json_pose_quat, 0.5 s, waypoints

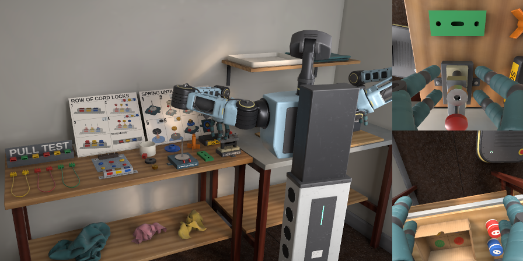R 259 -398 968, 0 0 -100, 0 100 0, 112, tips 19 -66 131, 19 66 131, -19 66 131, -19 -66 131. L 448 210 882, 0 0 -100, 98 17 0, 43, tips 18 30 131, 19 -30 131, -19 -29 131, -19 30 131. Base. Camera -1243 782 1540, 91 -24 -33, -25 -97 1
{"right": {"position": [0.259, -0.398, 0.968], "rotation": [0.002, 0.000, -1.000, -0.001], "gripper": 0.112, "thumb": [0.019, -0.066, 0.131], "index": [0.019, 0.066, 0.131], "middle": [-0.019, 0.066, 0.131], "ring": [-0.019, -0.066, 0.131]}, "left": {"position": [0.448, 0.210, 0.882], "rotation": [0.001, -0.643, -0.766, -0.001], "gripper": 0.043, "thumb": [0.018, 0.030, 0.131], "index": [0.019, -0.030, 0.131], "middle": [-0.019, -0.029, 0.131], "ring": [-0.019, 0.030, 0.131]}, "base": [0.000, 0.000, 0.000]}

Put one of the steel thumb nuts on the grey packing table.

{"right": {"position": [0.258, -0.398, 0.968], "rotation": [0.001, 0.000, -1.000, -0.001]}, "left": {"position": [0.448, 0.210, 0.883], "rotation": [-0.001, -0.643, -0.766, 0.000], "gripper": 0.020, "thumb": [0.018, 0.018, 0.131], "index": [0.019, -0.018, 0.131], "middle": [-0.019, -0.017, 0.131], "ring": [-0.019, 0.018, 0.131]}}
